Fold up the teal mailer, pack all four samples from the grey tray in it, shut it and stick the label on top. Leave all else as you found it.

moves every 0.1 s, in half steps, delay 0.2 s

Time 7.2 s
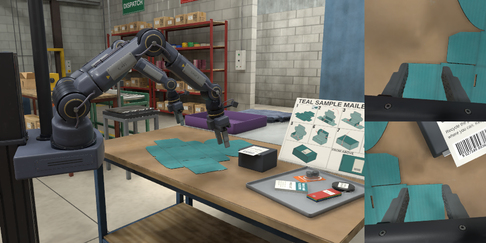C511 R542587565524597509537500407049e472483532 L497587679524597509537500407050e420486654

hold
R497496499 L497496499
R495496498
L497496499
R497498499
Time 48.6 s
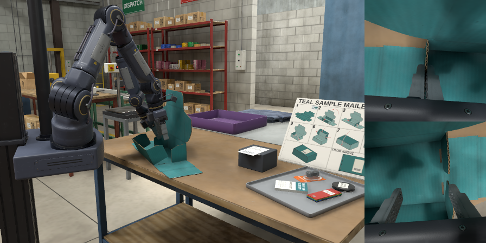C511 R479582583522597509539500408064e433460549 L470596635542589517538500408002e425470608

R501590491506500481500
R504580499505500485496
R513556506503500490500
R523534511
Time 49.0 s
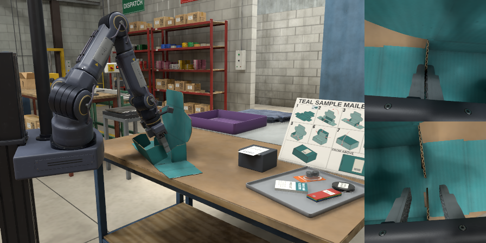C511 R481597575537592516540500408042e436469561 L470596635542589517538500408002e425469608

R530518513
R530512513502500499493
R527514512
R522512507
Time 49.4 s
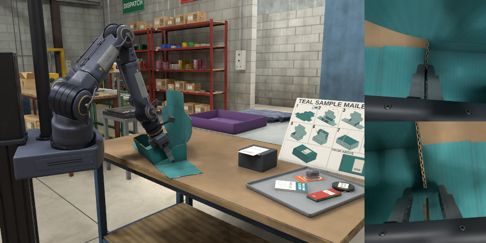C511 R486605578540590517540500408038e440477568 L470596635542589517538500408002e425470608

R510508503500500500469
hold
hold
hold
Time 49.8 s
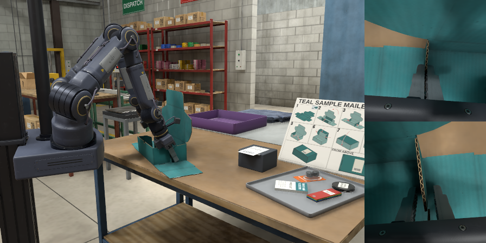C511 R491607579540590517539500408017e444479567 L470596635542589517538500408002e425469608

hold
hold
L500500500500500500514
hold
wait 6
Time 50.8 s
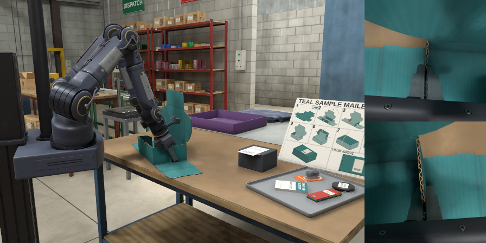C511 R491607580540590517540500408002e444479567 L470596635542589517538499408002e425470608

hold
hold
L497478499
L494436502
